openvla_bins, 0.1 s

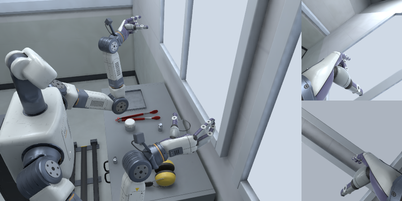R 129 58 781, 40 -67 62, 90 15 -42, 96, tips 15 -12 123, 21 106 124, 4 106 125, -13 107 122, -28 104 102. L -42 -386 1245, 95 -29 15, 31 64 -70, 72, tips 15 12 123, 15 -105 124, 6 -43 75, -9 -40 66, -21 -39 60. Base. Camera 1953, 0 -81 -59

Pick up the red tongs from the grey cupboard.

128 128 128 128 128 128 255 128 128 128 128 128 128 128 128 128 128 128 128 128 128 128 128 128 128 128 128 128 190 128 128 128 128 128 128 128 128 128 128 128 128 128 128 128 127 106 128
